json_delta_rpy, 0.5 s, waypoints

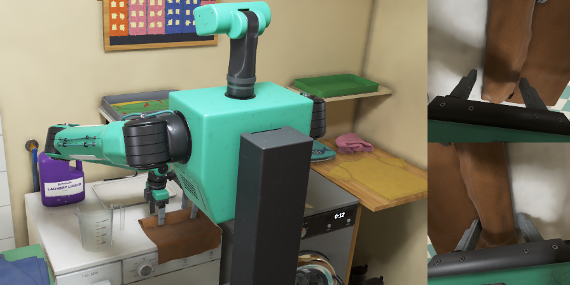R 503 -97 18, 0 11 -99, 100 -1 0, 68. L 501 36 28, 1 0 -100, -100 2 -1, 78. Base. Camera -1005 691 991, 80 -47 -38, -49 -87 5

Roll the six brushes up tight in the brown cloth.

{"right": {"position": {"x": 0.3, "y": 0.1, "z": -0.4}}, "left": {"position": {"x": -0.5, "y": -0.7, "z": -8.7}}, "base": {"forward": 0.0, "left": 0.1, "turn_left": 0.0}}
